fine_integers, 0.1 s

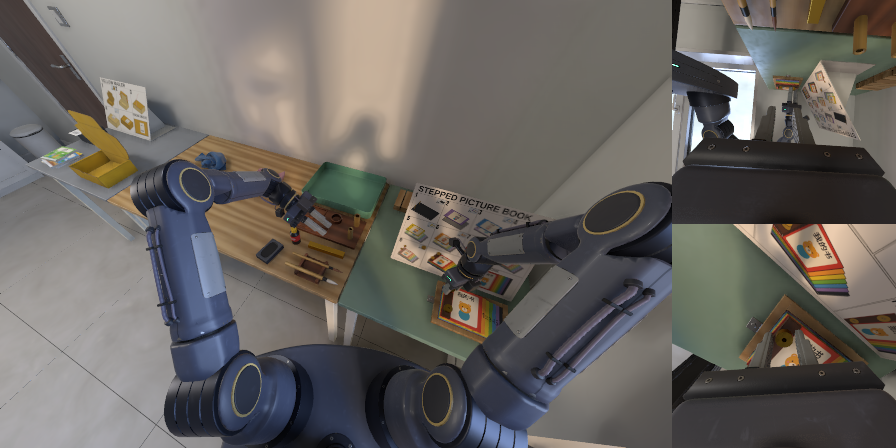R 385 -350 821, 0 0 -100, 39 -92 0, 31. L 494 73 964, -32 -80 -50, 93 -38 0, 24. Base. Head 4 50. Camera 50 5 1518, 64 5 -77, 7 -100 0
38480,-34959,82105,30781,6213,-35,3143,49370,7281,96440,19269,12944,-11094,2377,0,0,0,713,8720

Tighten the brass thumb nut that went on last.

38480,-34990,82151,28393,13416,-33,3143,49369,7272,96439,19266,12939,-11096,2377,12,7,-5,714,8718
